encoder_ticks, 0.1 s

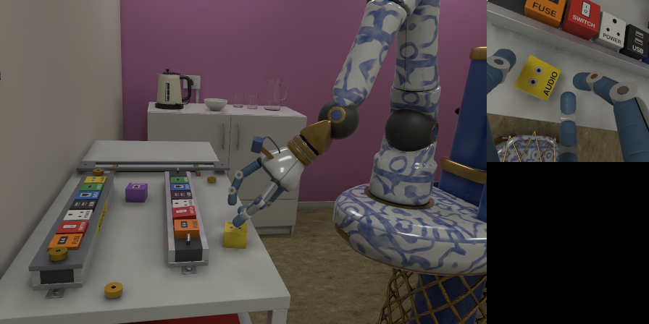R joints -32 14 -10 143 63 -26 60, 482 64 925, 66 -18 -73, -26 -97 0, 48, tips 0 -66 147, 13 8 147, -13 8 147. Torso joints 510. Base. Camera 679 726 1214, -28 -92 -28, -96 27 6
1682,2203,1935,3673,2764,1754,2732,48,0,-66,147,13,8,147,-13,8,147,510,0,0,2048

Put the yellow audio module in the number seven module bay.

1683,2209,1938,3671,2759,1752,2741,48,0,-66,147,13,7,147,-13,8,147,510,0,0,2048
